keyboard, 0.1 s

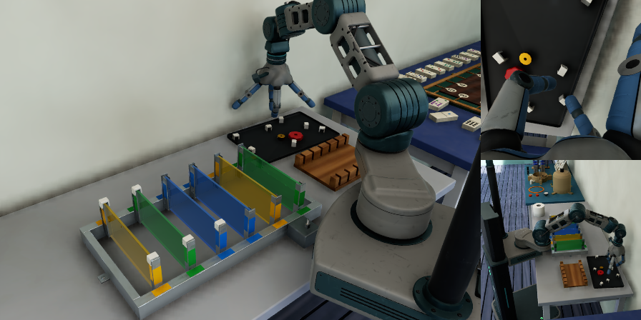R 122 618 1279, 1 100 0, -7 0 100, 27, tips 0 -23 157, 124 0 139, 0 23 157, -124 0 138. Base. Camera 692, 1 54 84, 100 -2 0

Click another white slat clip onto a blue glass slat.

> d10 f7 w13 q2 x1
